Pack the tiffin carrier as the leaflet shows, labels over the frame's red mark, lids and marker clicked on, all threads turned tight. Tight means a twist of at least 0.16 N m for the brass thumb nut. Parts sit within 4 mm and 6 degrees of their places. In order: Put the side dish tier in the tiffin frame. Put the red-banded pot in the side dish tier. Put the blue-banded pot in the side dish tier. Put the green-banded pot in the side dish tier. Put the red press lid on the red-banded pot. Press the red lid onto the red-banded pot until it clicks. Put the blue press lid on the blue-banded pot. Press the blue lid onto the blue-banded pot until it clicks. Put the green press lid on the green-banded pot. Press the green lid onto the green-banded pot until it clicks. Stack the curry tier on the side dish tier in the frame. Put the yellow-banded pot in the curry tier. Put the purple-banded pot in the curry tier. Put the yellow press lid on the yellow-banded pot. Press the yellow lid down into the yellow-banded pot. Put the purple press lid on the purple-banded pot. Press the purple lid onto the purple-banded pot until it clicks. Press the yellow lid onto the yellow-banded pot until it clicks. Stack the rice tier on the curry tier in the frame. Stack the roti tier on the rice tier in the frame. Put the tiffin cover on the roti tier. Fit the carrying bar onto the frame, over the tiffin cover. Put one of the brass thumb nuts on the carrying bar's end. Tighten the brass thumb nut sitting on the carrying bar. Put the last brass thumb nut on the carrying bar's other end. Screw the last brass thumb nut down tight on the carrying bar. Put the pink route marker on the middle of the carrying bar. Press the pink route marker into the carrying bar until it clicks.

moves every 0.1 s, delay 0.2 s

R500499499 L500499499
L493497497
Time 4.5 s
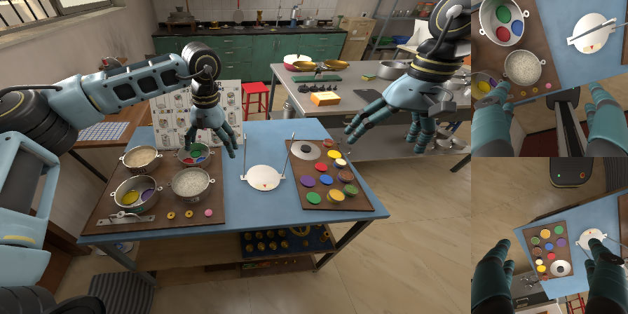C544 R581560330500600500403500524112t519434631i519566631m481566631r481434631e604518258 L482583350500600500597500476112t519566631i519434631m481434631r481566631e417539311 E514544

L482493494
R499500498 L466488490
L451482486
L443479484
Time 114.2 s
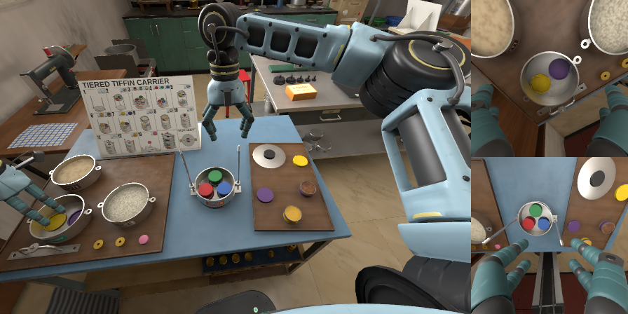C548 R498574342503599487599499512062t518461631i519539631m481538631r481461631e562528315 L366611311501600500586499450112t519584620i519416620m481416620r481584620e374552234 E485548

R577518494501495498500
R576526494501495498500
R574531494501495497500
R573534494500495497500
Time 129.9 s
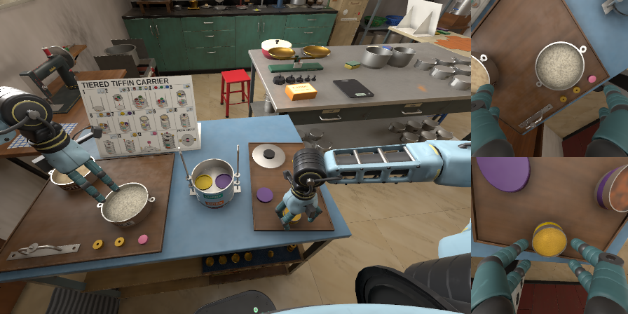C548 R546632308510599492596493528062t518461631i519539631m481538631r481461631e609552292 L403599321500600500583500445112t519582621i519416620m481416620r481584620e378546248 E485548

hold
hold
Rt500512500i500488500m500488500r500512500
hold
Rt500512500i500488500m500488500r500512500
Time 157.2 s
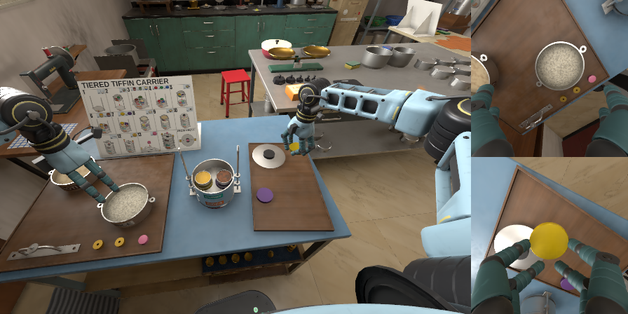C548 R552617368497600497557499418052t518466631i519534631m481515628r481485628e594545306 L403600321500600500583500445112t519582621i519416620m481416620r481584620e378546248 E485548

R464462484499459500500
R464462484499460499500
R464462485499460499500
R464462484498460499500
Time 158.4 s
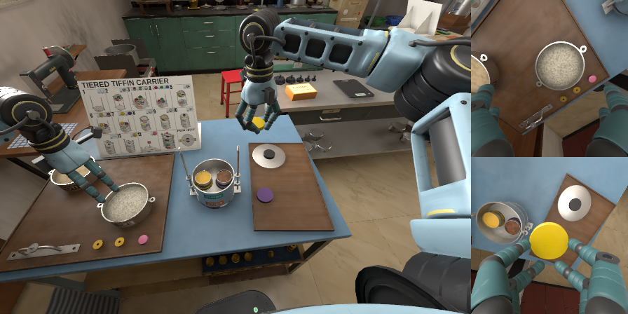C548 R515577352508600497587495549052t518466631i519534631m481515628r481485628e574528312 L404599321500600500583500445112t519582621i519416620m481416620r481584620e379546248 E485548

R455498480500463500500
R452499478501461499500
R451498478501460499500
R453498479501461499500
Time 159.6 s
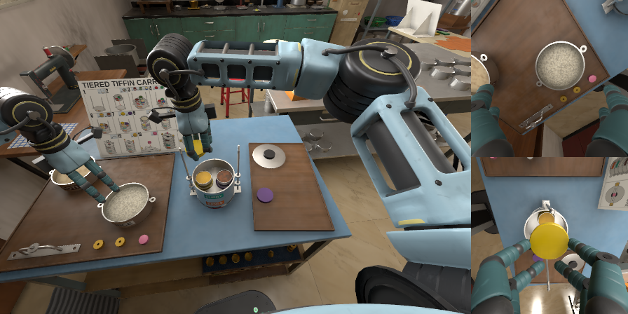C548 R478586338508599509489492599052t518466631i519534631m481515628r481485628e548531316 L404600321500600500583500445112t519582621i519416620m481416620r481584620e379546248 E485548

R502539498
R502522499
R501509499
hold
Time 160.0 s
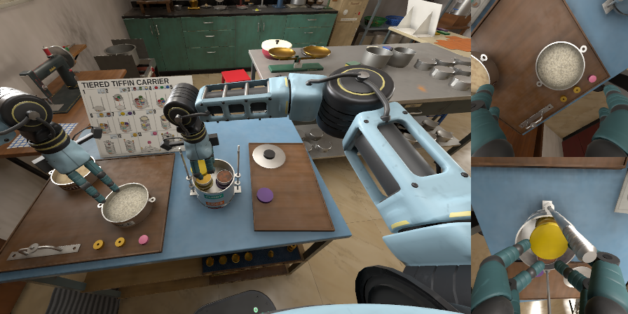C548 R478606337508599509489492599052t518466631i519534631m481515628r481485628e548540317 L404600321500600500583500445112t519582621i519416620m481416620r481584620e379546248 E485548

hold
hold
R501508500
R500516501
R500520501
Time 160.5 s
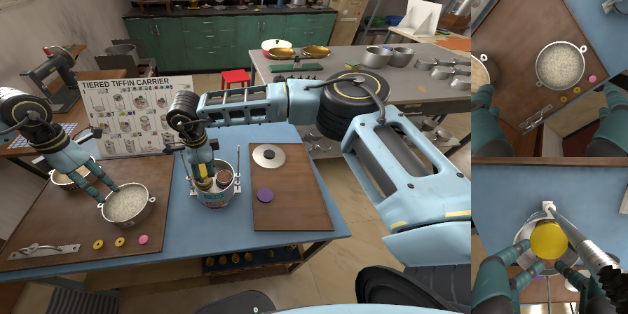C548 R478609337508599509489492599052t518466631i519534631m481515628r481485628e548541318 L404600321500600500583500445112t519582621i519416620m481416620r481584620e379546248 E485548

R500517501
R501513500
R501509500
R501505499
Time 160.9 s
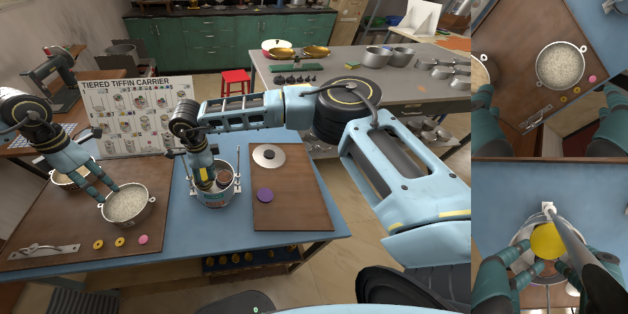C548 R478615338508599509489492599052t518466631i519534631m481515628r481485628e547544318 L404600321500600500583500445112t519582621i519416620m481416620r481584620e379546248 E485548

hold
hold
hold
R502501499t500506499i500490498
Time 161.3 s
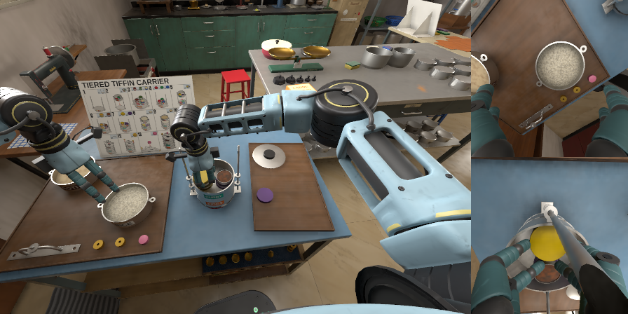C548 R477617338508599509489492599052t518466631i519534631m481515628r481485628e547546318 L404600321500600500583500445112t519582621i519416620m481416620r481584620e379546248 E485548

Rt500499500i500499500
Rt500498500i500502500m500502500r500498500
Rt500496500i500504500m500505500r500495500
Rt500492500i500508500m500516502r500484502
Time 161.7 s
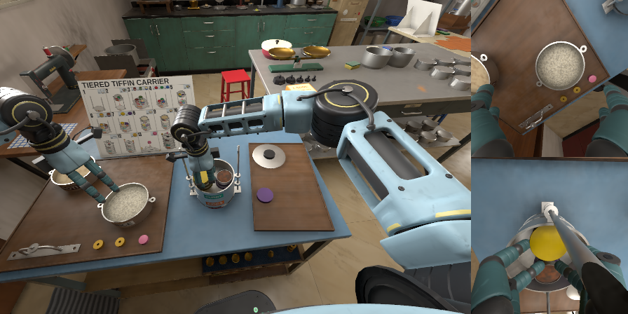C548 R478617338508599509489492599054t518465631i519535631m481515628r481485628e547546318 L404600321500600500583500445112t519582621i519416620m481416620r481584620e379546248 E485548

Rt500494500m500519503r500481503
Rt500499500i500502500m500517503r500483503
Rt500503500i500498500
Rm500506501r500494501
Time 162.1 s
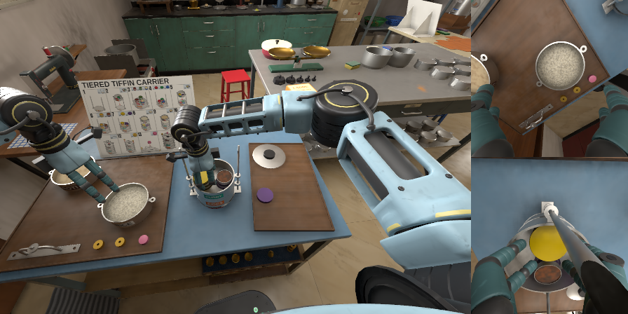C548 R478617338508599509489492599068t518458631i519542631m481530630r481469630e547546318 L404600321500600500583500445112t519582621i519416620m481416620r481584620e379546248 E485548

R501497500m500503500r500497500
R501493500
R501490499
R501490499
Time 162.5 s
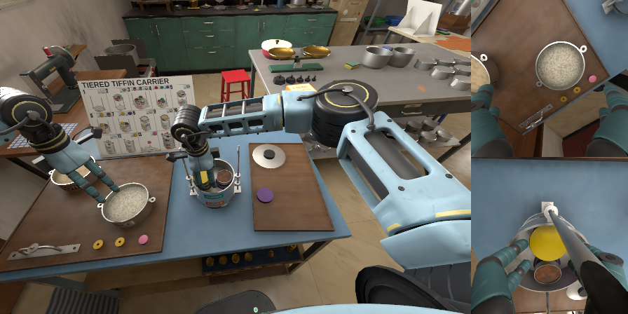C548 R478617338508599509489492599063t518461631i519540631m481538631r481462631e547546318 L404600321500600500583500445112t519582621i519416620m481416620r481584620e379546248 E485548

R501492499t500512500i500488500m500488500r500512500
hold
R500499500t500512500i500488500m500488500r500512500
Rt500511500i500487500m500488500r500512500
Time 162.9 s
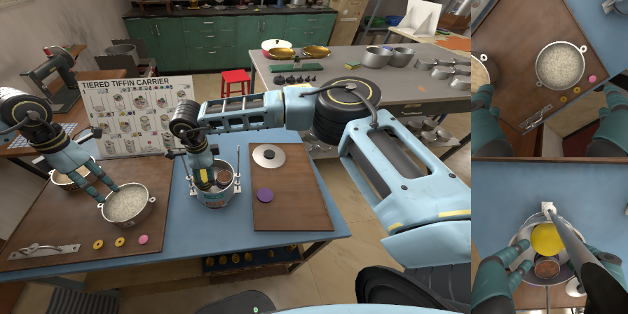C548 R478614338508599509489492599051t518467631i519534632m481534631r481466631e547544318 L404600321500600500583500445112t519582621i519416620m481416620r481584620e379546248 E485548

R501501499t500503499i500495499m500496499r500505499
R501501499t500506498i500490497m500490497r500510497
Rt500501500i500497500m500498500r500502500
R501502499t500505500i500493499m500494499r500506499
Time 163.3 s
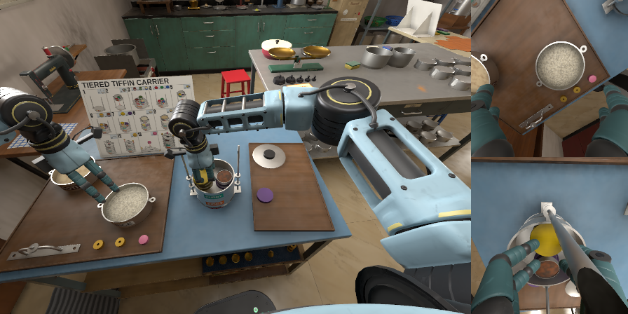C548 R477614338508599509489492599029t518478631i519523631m481523631r481477631e547544318 L404600321500600500583500445112t519582621i519416620m481416620r481584620e379546248 E485548

R501503499i500492498m500495499r500505499
R501506498t500504499
R502509498i500493498
R502511498
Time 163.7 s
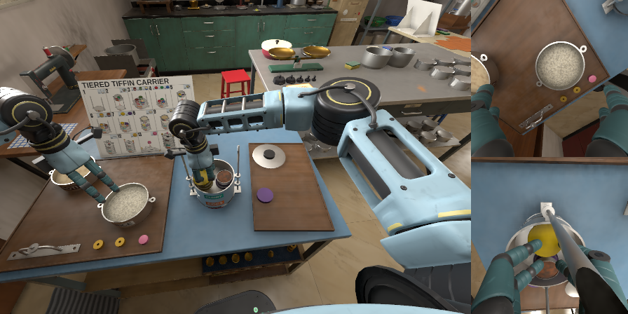C548 R477614338507599509489491599022t518482630i519520630m481516629r481484629e547545318 L404600321500600500583500445112t519582621i519416620m481416620r481584620e379546248 E485548

R502512499
hold
hold
R502512499
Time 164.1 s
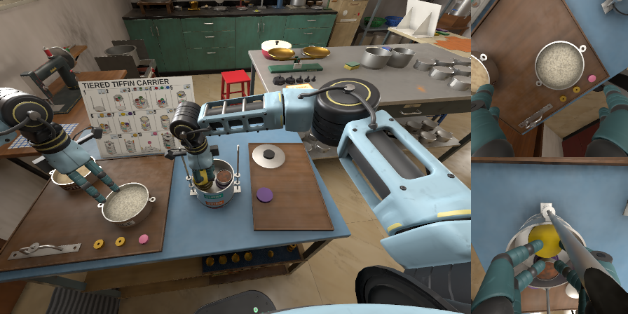C548 R477615339506599510489491599022t518484629i519522630m481514629r481486629e547545319 L403600321500600500583500445112t519582621i519416620m481416620r481584620e379546249 E485548

R502513499
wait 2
R502506499t501498501i500494499m500502500r500498500
R502499499t501490502i500503501m500511502r500489502
R502492499t501481503i500513502m500521503r500479503
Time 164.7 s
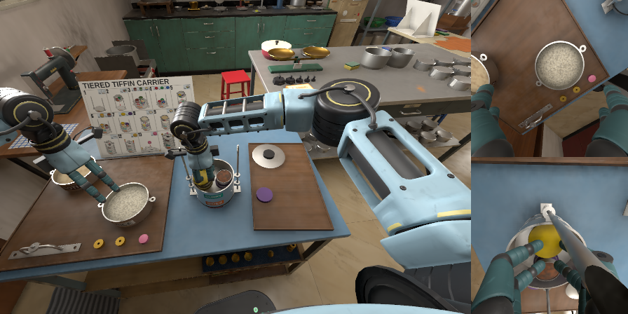C548 R477615339506599510489490599022t518484629i519522629m481514629r481486629e547545319 L403600321500600500583500445112t519582621i519416620m481416620r481584620e378546250 E485548

R502485499t500478502i500517502m500522502r500478502
R502480498t500484501i500515501e498489499
R502480498t500493500i500508500e499487498
R501487498t500498500e497493499
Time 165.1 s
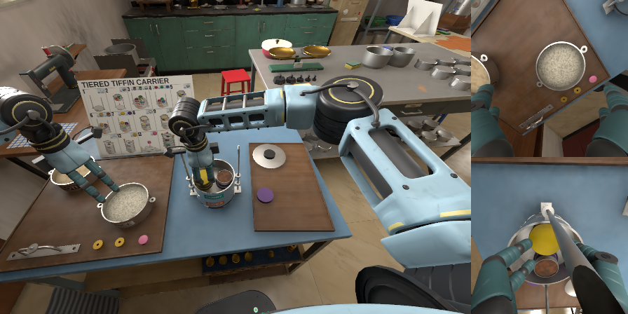C548 R477612338507599509489492599053t519465631i519534631m481534632r481466632e548544317 L404600321500600500583500445112t519582621i519416620m481416620r481584620e379546248 E485548

R501493499
hold
hold
hold
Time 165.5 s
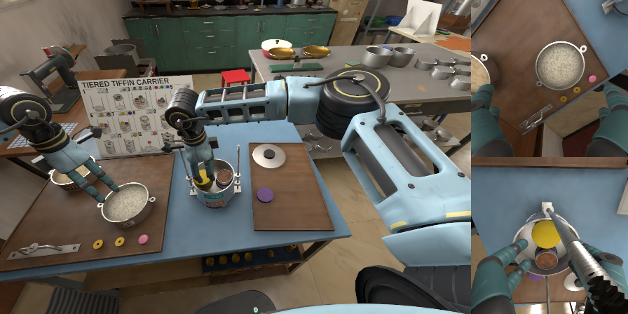C548 R477608338508599509489492599062t519461631i519539631m481539631r481461631e547541317 L404599321500600500583500445112t519582621i519416620m481416620r481584620e379546248 E485548

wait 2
R502510499
R503520498
R504522498
R503518498
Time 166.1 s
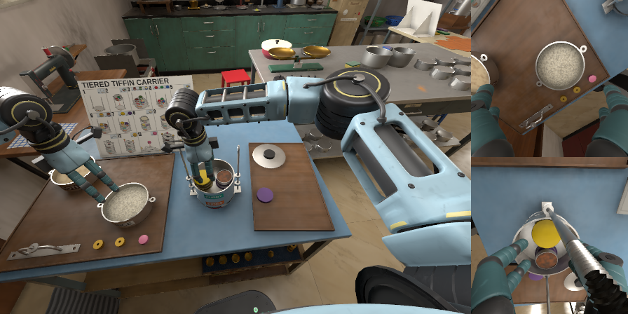C548 R477608338508599509489492599062t519461631i519539631m481539631r481461631e547541317 L404599321500600500583500445112t519582621i519416620m481416620r481584620e379546248 E485548

R502514498
R501511499
R501507499
hold
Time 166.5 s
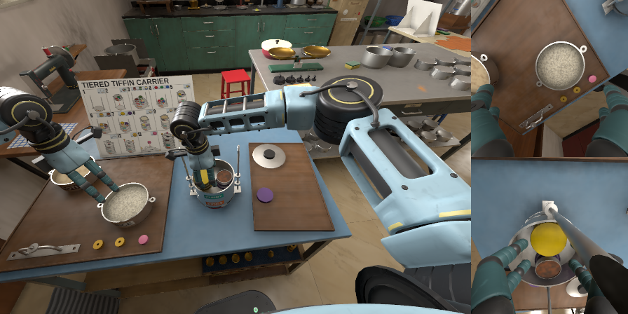C548 R478615337508599509489492599062t519461631i519539631m481539631r481461631e547544318 L404599321500600500583500445112t519582621i519416620m481416620r481584620e379546248 E485548

hold
hold
Rt500506500i500494500m500494500r500506500
Rt500512500i500488500m500488500r500512500
Rt500512500i500488500m500488500r500512500
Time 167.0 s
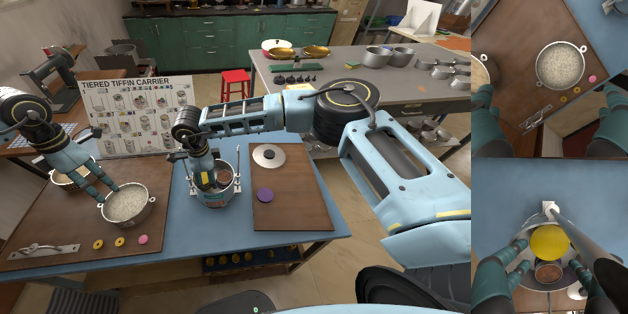C548 R478617337508599509489492599062t519461631i519539631m481539631r481461631e547545318 L404600321500600500583500445112t519582621i519416620m481416620r481584620e379546248 E485548

Rt500501499i500496499m500498499r500502499
Rt500503499i500489498m500496499r500504499
Rt500508498i500483497m500491498r500509498
Ri500485497m500491498r500509498
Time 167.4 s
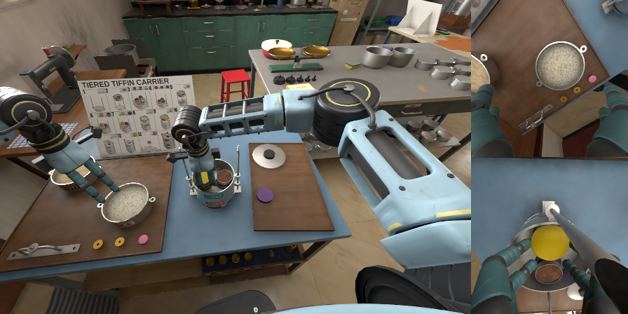C548 R478617337508599509489492599053t519467632i519536632m481529631r481471631e547545318 L404600321500600500583500445112t519582621i519416620m481416620r481584620e379546248 E485548

Rt500514497i500482496m500489497r500511497
Rt500513498m500493498r500507498
hold
Ri500481497
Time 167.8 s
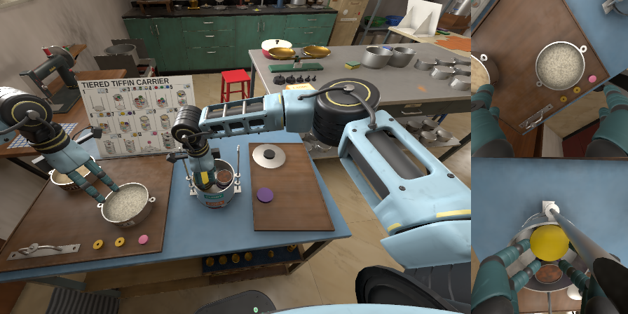C548 R478617337508599509489492599052t519466631i519534631m481520629r481480629e547545318 L404600321500600500583500445112t519582621i519416620m481416620r481584620e379546248 E485548

hold
hold
R501498499
R501496499
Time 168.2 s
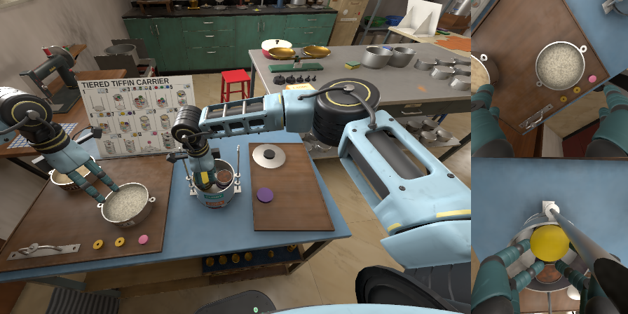C548 R478617337508599509489492599051t519467631i519534631m481516628r481484628e547545318 L404600321500600500583500445112t519582621i519416620m481416620r481584620e379546248 E485548

R501493499
R501491499
R502489499
R502489499
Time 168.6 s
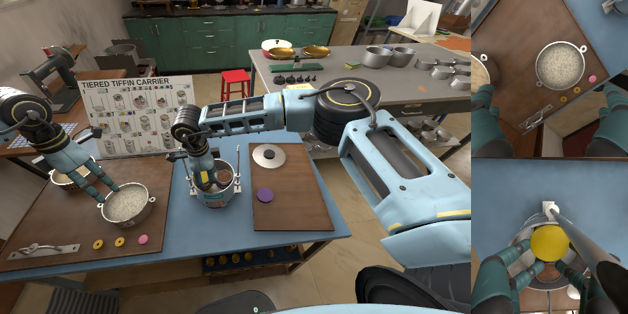C548 R478616337508599509489492599051t519467631i519534631m481516628r481484628e547545318 L404600321500600500583500445112t519582621i519416620m481416620r481584620e379546248 E485548

R502492500
R501496500
hold
hold
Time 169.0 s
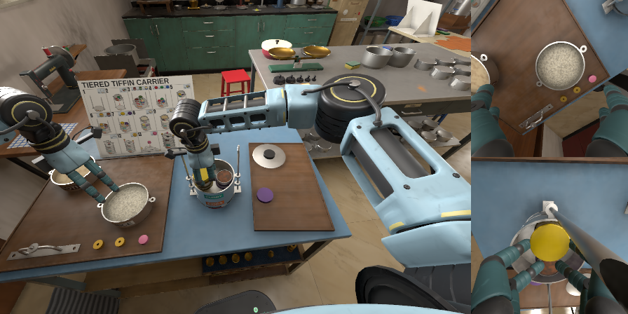C548 R478613337508599509489492599051t519467631i519534631m481516628r481484628e548543318 L404600321500600500583500445112t519582621i519416620m481416620r481584620e379546248 E485548

hold
R502503499500500502500
R502506499499500504500
R503509499499500505500
R503509499499499504500
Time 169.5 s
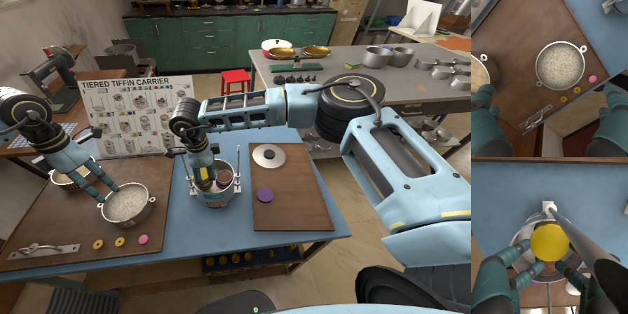C548 R478613337507599509489492599051t519467631i519534631m481516628r481484628e548543318 L404600321500600500583500445112t519582621i519416620m481416620r481584620e379546248 E485548

R502509499500499503500
R501507499
R501505499
hold
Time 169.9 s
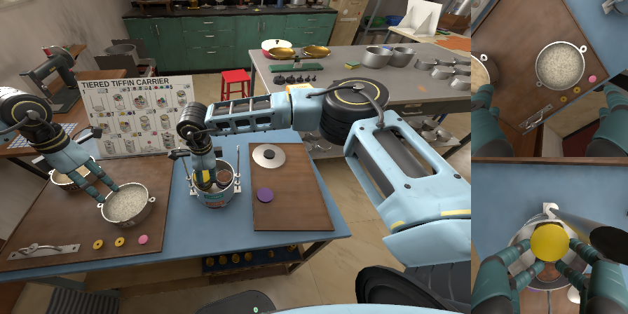C548 R478616337503600508489492599051t519467631i519534631m481516628r481484628e551545318 L404600321500600500583500445112t519582621i519416620m481416620r481584620e379546248 E485548

hold
hold
hold
hold
Rt500506499i500490498
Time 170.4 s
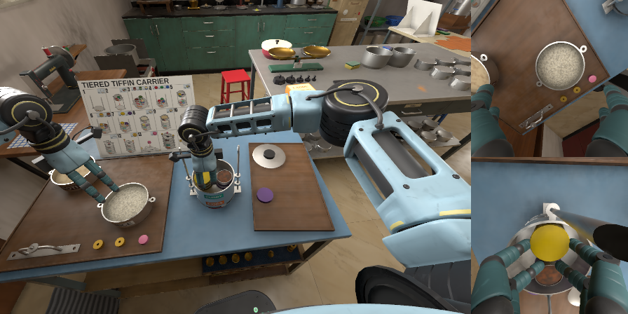C548 R478618337502600508488492599051t519467631i519534631m481516628r481484628e551546318 L404600321500600500583500445112t519582621i519416620m481416620r481584620e379546248 E485548

R501500499t500501500i500501500
Rt500498500i500502500m500502500r500498500
Rt500496500i500504500m500505500r500495500
Rt500491500i500507500m500516502r500484502
Rt500492500i500507500m500518503r500481503
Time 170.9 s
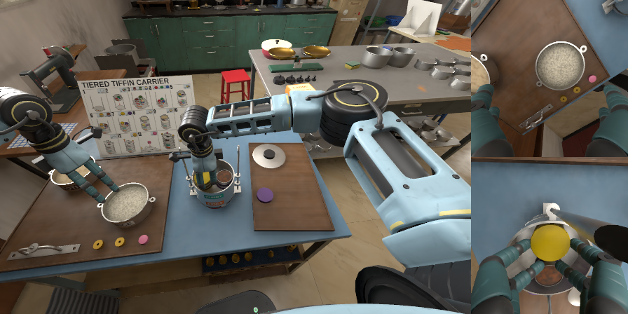C548 R478618337502600508488492599056t519465631i519537631m481517628r481483628e551546318 L404600321500600500583500445112t519582621i519416620m481416620r481584620e379546248 E485548

Rt500498500i500502500m500516502r500484502
Rt500502500i500497500m500510501r500490501
R501495499
R501490499
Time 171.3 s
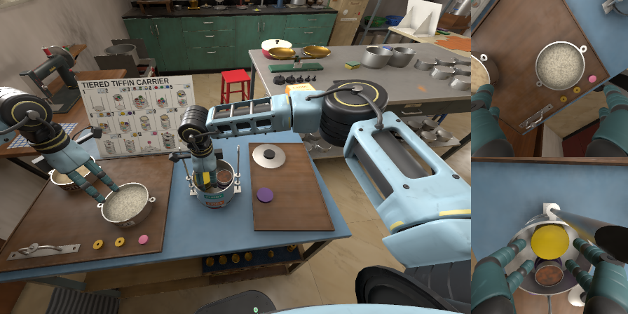C548 R478618337502600508488492599068t519459631i519542631m481535630r481465631e551546318 L404600321500600500583500445112t519582621i519416620m481416620r481584620e379546248 E485548

R501488499m500502500r500498500
R501489500t500506500i500494499m500494500r500506500
R501493501500501497500t500512500i500488499m500488500r500512500
R502497501501501494500t500512500i500488500m500488500r500512500
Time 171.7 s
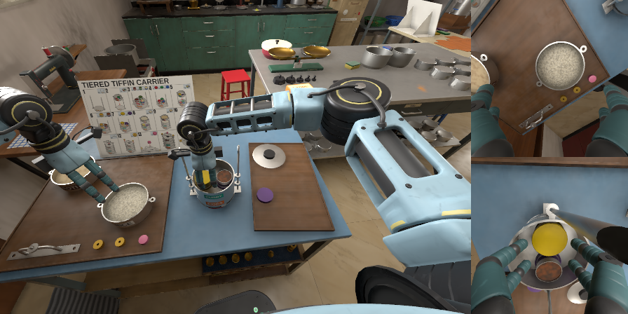C548 R478615337502600508488492599062t519461631i519539631m481538631r481462631e551545318 L404600321500600500583500445112t519582621i519416620m481416620r481584620e379546248 E485548

R502500500501501494500t500512500i500488500m500488500r500512500
R501501500t500511500i500488500m500489500r500511500
Rt500502500i500497500m500497500r500503500
R501501499t500505499i500492498m500491498r500509498
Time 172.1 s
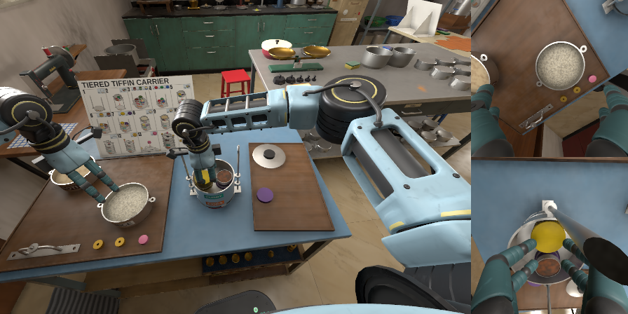C548 R479614338507599509489492599034t519475631i519526631m481524631r481475631e549544318 L404600321500600500583500445112t519582621i519416620m481416620r481584620e379546248 E485548

R502502499t500501500i500499500m500499500r500501500
Rt500505499i500494499m500494499r500506499
R501504500t500502501i500499501m500500501r500500501
R501506500t500502500i500497500m500497500r500503500
